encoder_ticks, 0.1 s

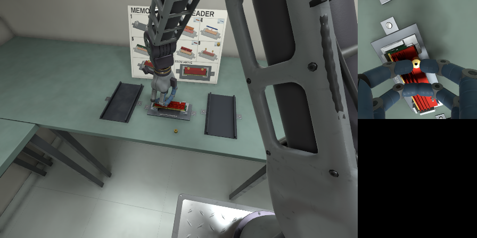R joints -37 39 104 0 37 57, 716 338 39, 0 1 -100, 94 -35 0, 7, tips 18 -13 131, 18 11 132, -18 5 129, -18 -5 129. Torso joints 435. Camera 272 203 546, 58 10 -81, 17 -98 0
1626,2497,3227,2054,2466,2698,7,18,-13,131,18,11,132,-18,5,129,-18,-5,129,435

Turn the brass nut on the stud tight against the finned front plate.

1623,2498,3227,2048,2467,2764,0,19,3,120,20,-13,114,-18,-13,115,-18,14,115,435
